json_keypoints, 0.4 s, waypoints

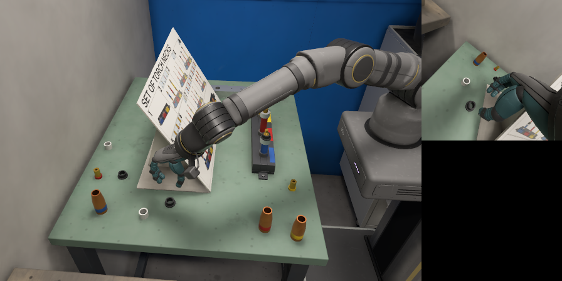R 648 243 86, -1 0 -100, 94 -34 0, 34, tips 12 16 104, 20 62 105, 6 63 105. Base. Camera 514 737 627, 6 -76 -64, -100 -7 0
{"arm": {"points": [648.5, 243.0, 206.2, 622.6, 251.9, 86.3, 673.2, 233.3, 86.1], "thumb": [12.4, 16.1, 104.0], "index": [20.2, 62.3, 105.1], "middle": [5.5, 62.9, 105.1]}, "base": [0.0, 0.0, 0.000]}

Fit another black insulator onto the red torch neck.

{"arm": {"points": [652.3, 239.5, 135.9, 627.6, 249.1, 15.8, 677.5, 230.2, 15.9], "thumb": [12.2, 16.5, 104.1]}, "base": [0.0, -0.2, 0.000]}
